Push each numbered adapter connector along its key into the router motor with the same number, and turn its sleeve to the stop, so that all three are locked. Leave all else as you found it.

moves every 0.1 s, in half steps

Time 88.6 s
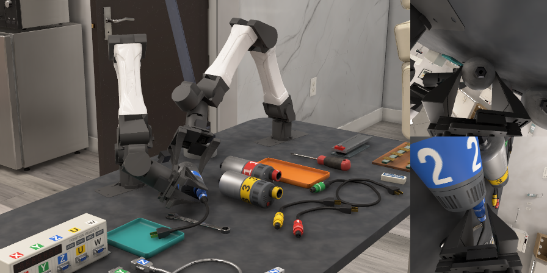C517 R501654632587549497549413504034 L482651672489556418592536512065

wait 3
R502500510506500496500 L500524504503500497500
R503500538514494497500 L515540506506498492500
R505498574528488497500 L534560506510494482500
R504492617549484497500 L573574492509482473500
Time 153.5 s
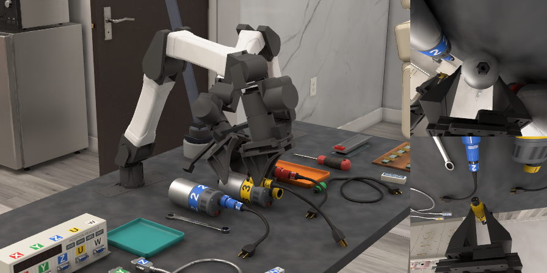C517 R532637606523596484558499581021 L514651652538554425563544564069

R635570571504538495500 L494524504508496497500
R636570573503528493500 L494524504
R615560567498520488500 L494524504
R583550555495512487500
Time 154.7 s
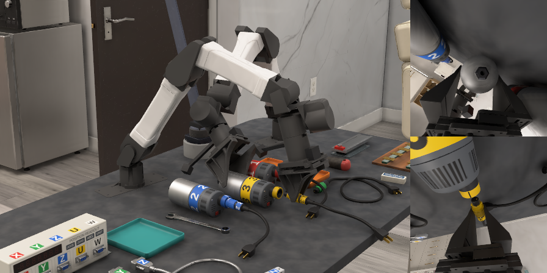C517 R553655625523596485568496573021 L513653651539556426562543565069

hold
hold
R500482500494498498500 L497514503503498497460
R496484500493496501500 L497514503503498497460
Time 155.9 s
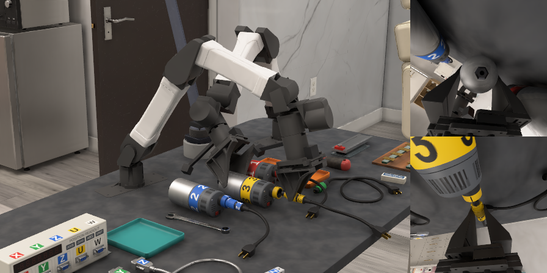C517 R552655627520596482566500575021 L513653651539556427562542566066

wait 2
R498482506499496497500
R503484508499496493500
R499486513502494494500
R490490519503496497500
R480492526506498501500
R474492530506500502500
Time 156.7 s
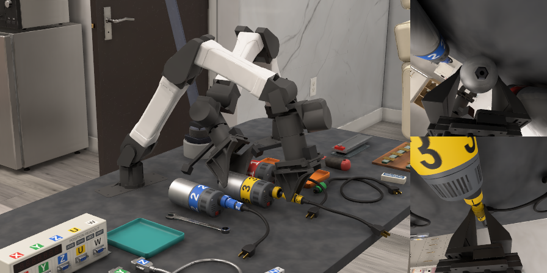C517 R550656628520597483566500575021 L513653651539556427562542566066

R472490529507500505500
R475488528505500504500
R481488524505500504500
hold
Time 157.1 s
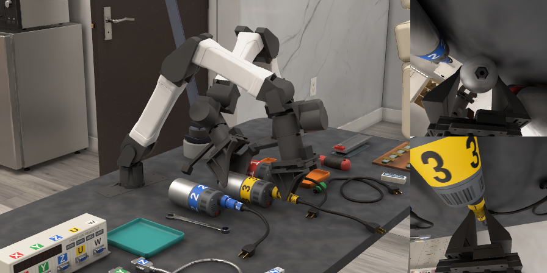C517 R548656630519597484566500575021 L513653652539556427562542566066

hold
R488488512501502503500 L497514501503500499500
R492486508498502499500 L498518504503500497500
R481490514500502504500 L499526508506500496500
R467492525503500508500 L503536514511500494500
R455496535507500514500 L507544518514500493500
R444498545511500520500 L515552522517500490500
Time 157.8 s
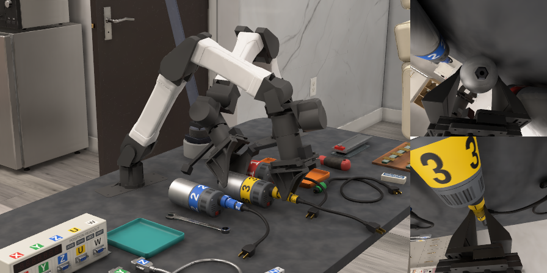C517 R548656630519597483566500575021 L513653652539556427562542566066

R435498550515498526500 L521556522518498488500
R438498548 L524554521
R472490525506500511500 L511530509509498493500
R504482502497502497500 L498508499501500498500
R511480496494502493500 L494502498498500499500
R511480496
L495504496
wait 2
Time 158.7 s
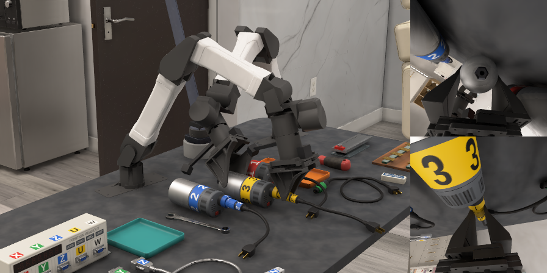C517 R548656629520597483566500575021 L513653651539556427562543566066

R507480499496502494513
hold
hold
hold
R509480499497500492500 L497504497
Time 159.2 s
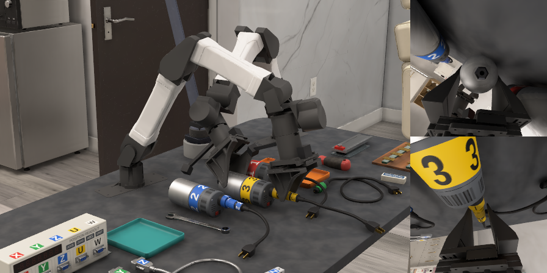C517 R548656629520596483567500575034 L513653651539556427562543566066

R520476504510496481500
R530472511528492466500
R535466515545490452500
R530466515559488445500
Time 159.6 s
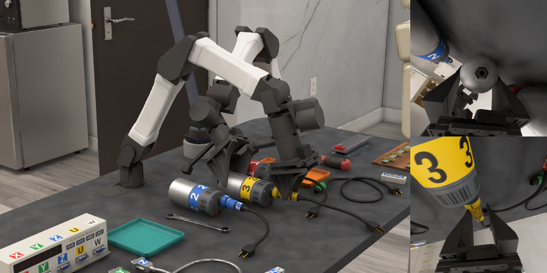C517 R550655630529596494565485574034 L513653651539556427562543566066

R525480517566490443500
R522494520571490446500
R518496525571488446500
R514492523569488445500
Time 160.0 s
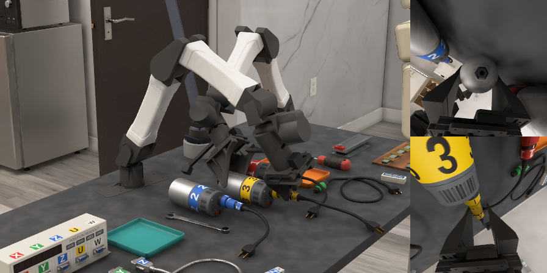C517 R551653630550584521557450565034 L513653651539556427562543566066

R512492518569488445500
R504492515567490446500
R502492510563492449500
R500494504555494452500
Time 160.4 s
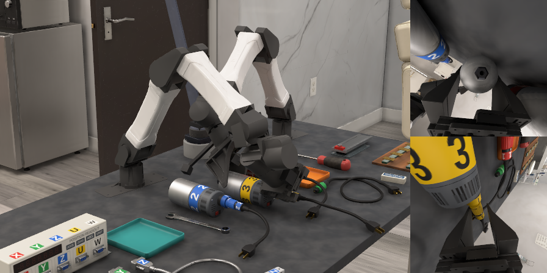C517 R551653630565562543543423547034 L513653651539556427562543566066

R502498496543494462500
R504504491530496470500
R504506491
R506502492511498485500
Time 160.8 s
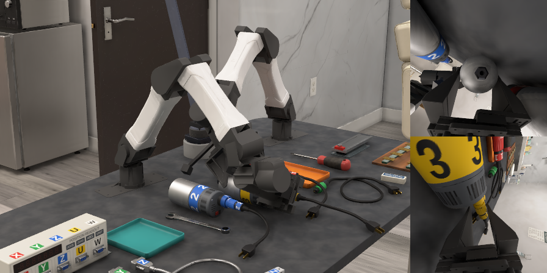C517 R550654629571548552534412535034 L513653651539556427562543566066

hold
hold
R508498492501498492466
hold
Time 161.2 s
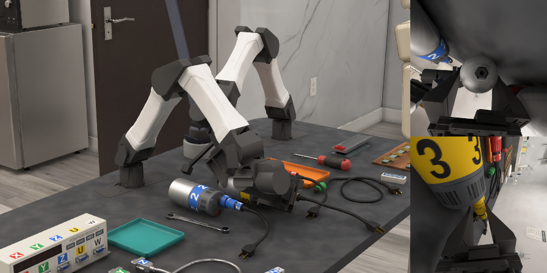C517 R550653629571545553532411533021 L513653651539556427562542566066

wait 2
R503500497502500496500 L499506497
R494492524507496503500 L510518498502496496500
R479484554517492512500 L529532497506492492500
R457480590535490524500 L575542493505482483500
R433476621555488539500 L624552490507468473500
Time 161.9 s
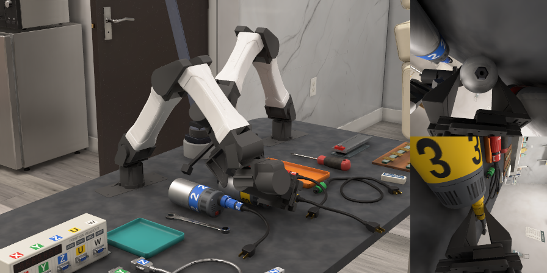C517 R550653631571545554531411533021 L514653651540556427562542566066

R416466651575488554500 L673562487508458460500
R400456677595488569500 L716570488510446452500
R393450689606488578500 L738574489510442446500
R392444691611488582500 L748576489511440444500
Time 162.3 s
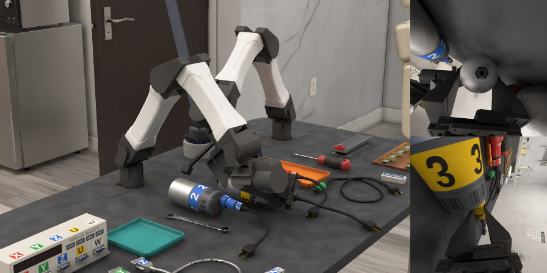C517 R548653633570546555533411533021 L516654652542556429561541568066

R393442689611488582500 L749574487510440441500
R391444688608488583500 L745572487509442443500
R387450682595486588500 L728570486509446447500
R383460672579484595500 L702564486508452451500
R386474649551482594500 L658554487506462461500
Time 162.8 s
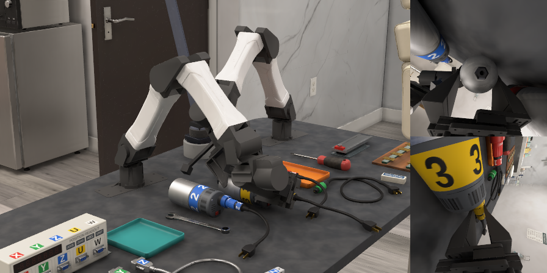C517 R548653633568550554536414536021 L516654652542556429560541568066

R395488623526482587500 L611542489505474472500
R419492587502488572500 L564532493504486480500
R446494551485494556500 L521522496504496491500
R476486520475498537500 L501512498502500494500
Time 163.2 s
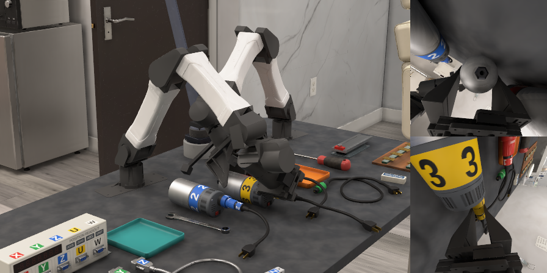C517 R548653632560567543546427550021 L515653651540556427561543567066

R503476497471500518500 L488502497499502497500
R509472493475500509500 L488500497498502499500
R509472493 L488502497
hold
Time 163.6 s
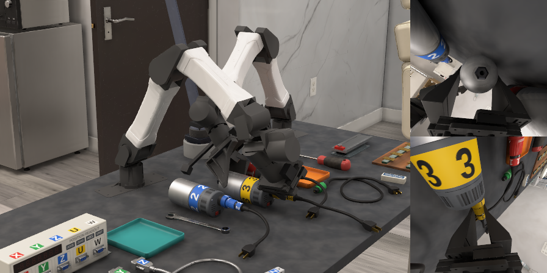C517 R549654632556575537550435557021 L513653651540556427562543566066

hold
hold
R493502486480502522500
R479526478468504545500
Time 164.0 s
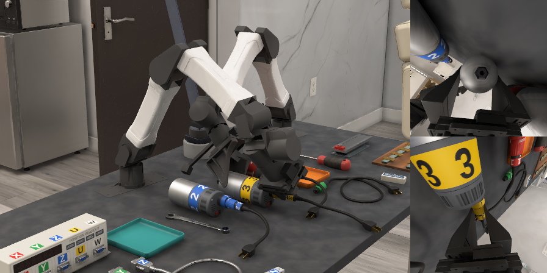C517 R549654632553577535551438559021 L513653651540556427562543566066

R475530472453504560500
R473528467443504567500
R474524465438504565500
R477518466437502560500
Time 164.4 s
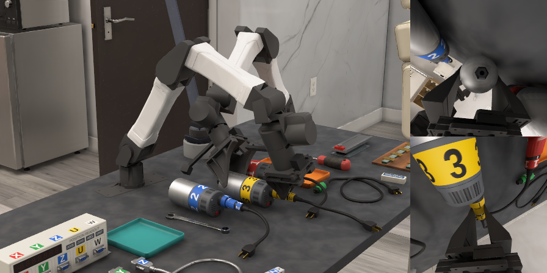C517 R548654631533593516562466571021 L513653651540556427562543566066

R489514474445500548500
R502512481455498535500
R505510483
R507510483478500515500
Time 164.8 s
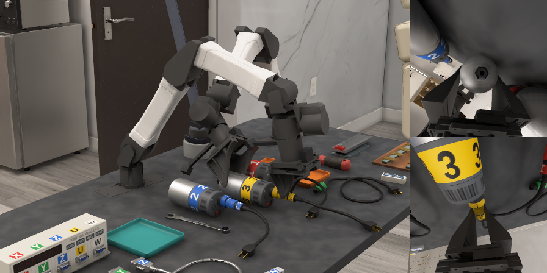C517 R547654631517599499564490577021 L513653651540556427562543566066

hold
hold
hold
R509510484493502501513
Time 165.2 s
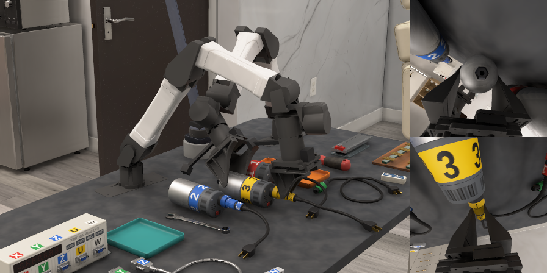C517 R547654631515599497564493577021 L513653651540556427562543566066

hold
R508510486
hold
R512506492497500497500
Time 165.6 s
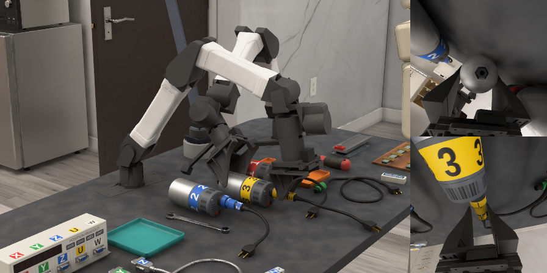C517 R547655630514599495564494577034 L513653651540556427562543566066

R522492499508498482500
R534476508519494465500
R538468512535492448500
R536460513547492435500
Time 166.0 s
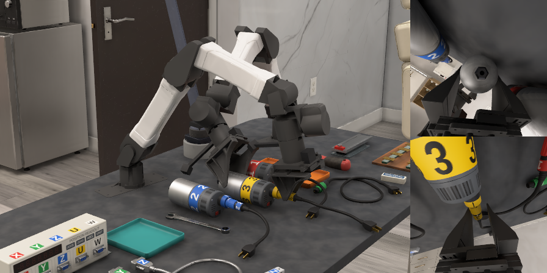C517 R549655631525597504562481576034 L513653651540556427562543566066

R529454508552494429500
R525458507555494428500
R521476511556496435500
R518496514558498440500
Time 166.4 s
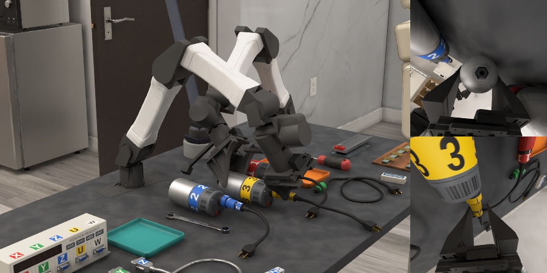C517 R550653630549583527555447565034 L513653651540556427562543566066

R514500513555500447500
R509502508552504455500
R503510503543504466500
R497518503535506478500
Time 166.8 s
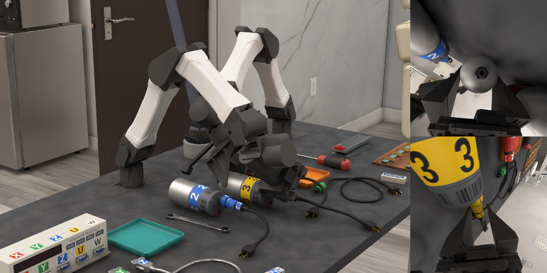C517 R550653630563565541544426550034 L513653651540556427562543566066

R496516505
R498512506
hold
hold
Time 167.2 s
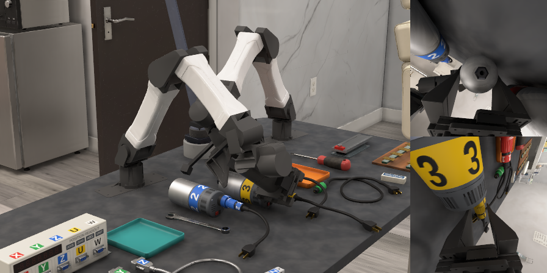C517 R549654630566560544542421545034 L513653651540556427562543566066

R500510504507502499467
hold
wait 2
R497510503503502503500
R494504498491500511500
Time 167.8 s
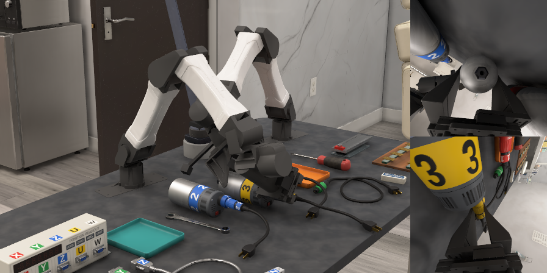C517 R550654631567560544541421545021 L513653651540556427562543566066

R492500494473500521500
R483500488456500538500
R477500482440502553500
R474498480434502559500
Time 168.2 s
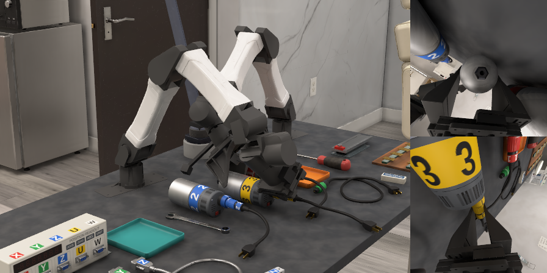C517 R549654631558573535549434556021 L513653651540556427562543566066

R472496479435504559500
R468506478439504561500
R466518479443504563500
R465518481443504563500
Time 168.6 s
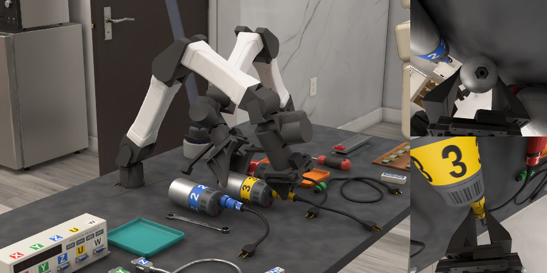C517 R549654631539591514560464571021 L513653651540556427562543566066

R469516480444504559500
R486512477450504546500 L497508497501502498500
R505508472454504530500 L496514500503502497500
R530500461459504511500 L489524506508506497500
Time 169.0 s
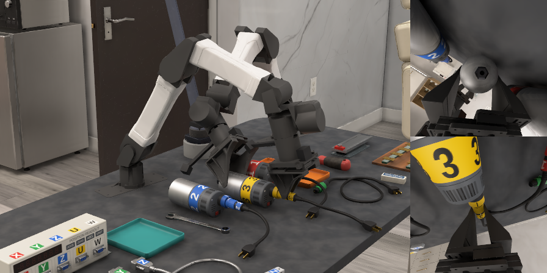C517 R548654630522597495564489576021 L513653651540556427561544566066

R547496457467504495500 L485530511510508498500
R527502477482502497500 L489520504505506498500
R504510500496500505500 L497508497502502496500
R498512506499500506500 L498504495
hold
L498504495499502497500
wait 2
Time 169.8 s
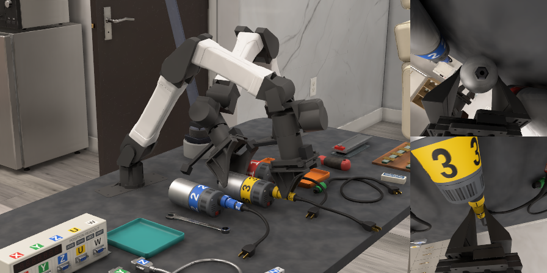C517 R548654630520598492564493577021 L513653651540556427561544566066

R500512504499500506530 L498504495499502497510
hold
hold
hold
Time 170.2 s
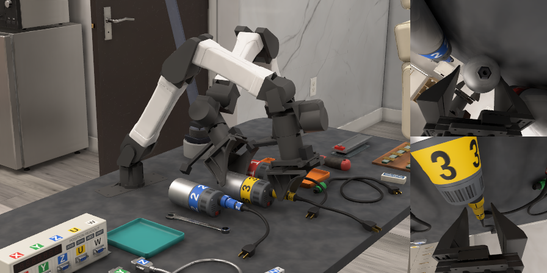C517 R548655631519598492564494577051 L513652651539555426561545565075

R499506502 L504508502503500497500
R497492501499502502500 L514492508
R495472502497502501500 L525474517506498496500
R483448504 L532452527508500497500
